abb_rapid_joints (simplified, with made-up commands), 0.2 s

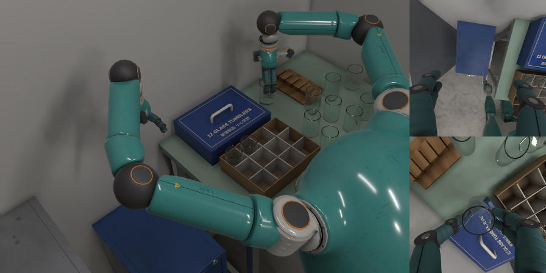R joints 103 73 -63 97 98 -98 -92, 525 -254 967, 0 0 -100, -77 64 0, 48, tips 0 -33 145, 12 32 147, -12 32 147. L joints 132 72 -89 84 -67 98 -49, 540 254 1075, 0 0 -100, 0 -100 0, 126, tips 0 75 145, 12 -74 147, -12 -74 147. Torso joints 411. Base. Camera -235 689 1968, 53 -45 -72, -70 -70 -8
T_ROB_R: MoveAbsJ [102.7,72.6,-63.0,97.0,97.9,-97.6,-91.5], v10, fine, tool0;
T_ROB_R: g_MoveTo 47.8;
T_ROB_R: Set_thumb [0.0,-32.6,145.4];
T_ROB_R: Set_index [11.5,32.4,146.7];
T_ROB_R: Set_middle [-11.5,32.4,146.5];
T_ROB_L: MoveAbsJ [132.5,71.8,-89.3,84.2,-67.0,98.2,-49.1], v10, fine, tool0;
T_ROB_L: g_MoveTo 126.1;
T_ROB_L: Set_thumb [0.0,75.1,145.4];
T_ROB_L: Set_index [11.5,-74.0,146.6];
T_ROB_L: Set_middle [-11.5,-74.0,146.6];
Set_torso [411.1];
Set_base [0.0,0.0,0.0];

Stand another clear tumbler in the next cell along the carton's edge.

T_ROB_R: MoveAbsJ [103.7,70.4,-62.0,103.3,99.5,-98.2,-82.7], v300, fine, tool0;
T_ROB_R: g_MoveTo 33.3;
T_ROB_R: Set_thumb [0.0,-21.5,143.2];
T_ROB_R: Set_index [11.5,23.3,145.2];
T_ROB_R: Set_middle [-11.5,24.5,145.3];
T_ROB_L: MoveAbsJ [132.4,71.8,-89.3,84.2,-67.0,98.2,-49.2], v10, fine, tool0;
Set_base [0.1,0.0,0.0];
